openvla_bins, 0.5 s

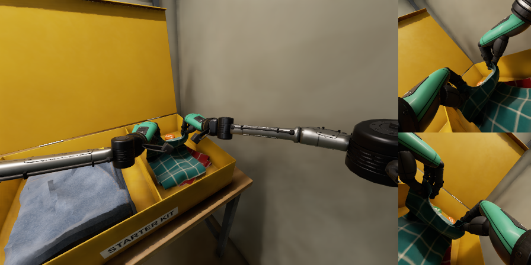R -62 -1 634, -41 47 78, -55 -81 21, 0, tips 13 42 126, 24 50 126, 3 52 128, -13 47 122, -28 49 110. L -168 29 572, -1 40 92, -3 92 -40, 0, tips 15 -43 122, 21 -57 125, 5 -55 124, -13 -51 122, -27 -53 109. Base. Head -10 24. Camera 1296, 3 -84 -53

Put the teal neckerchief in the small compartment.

146 161 114 122 134 124 0 128 128 128 128 128 128 128 128 128 128 128 128 128 128 128 145 160 115 119 130 131 0 128 128 128 128 128 128 128 128 128 128 128 128 128 128 128 128 128 128 128 128
